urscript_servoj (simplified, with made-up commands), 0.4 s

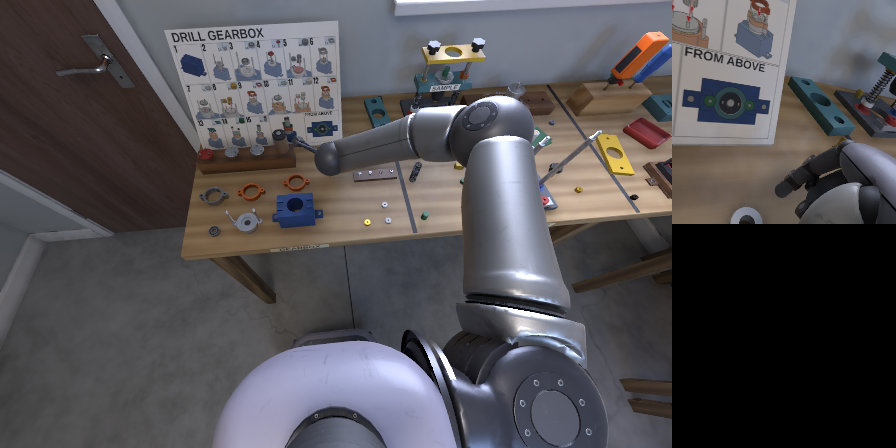R joints 102 17 46 88 51 55 -31, 607 -43 38, 29 29 -91, 71 -70 0, 25, tips 13 13 105, 13 65 105, 5 36 62, -8 34 55. Torso joints 813. Base. Head -6 63. Camera 114 -7 616, 45 -4 -89, -10 -99 0
servoj([1.7761, 0.3042, 0.8051, 1.5438, 0.8877, 0.9537, -0.5495])
rq_move(175)
set_thumb([0.013, 0.013, 0.105])
set_index([0.013, 0.065, 0.105])
set_middle([0.005, 0.036, 0.062])
set_ring([-0.008, 0.034, 0.055])
set_torso([0.813])
set_base([0.000, 0.000, 0.0000])
set_head([-0.1004, 1.0984])

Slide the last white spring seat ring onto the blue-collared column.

servoj([1.6996, 0.2495, 0.7971, 1.4374, 0.8684, 0.9198, -0.5390])
rq_move(176)
set_head([-0.0988, 1.0956])
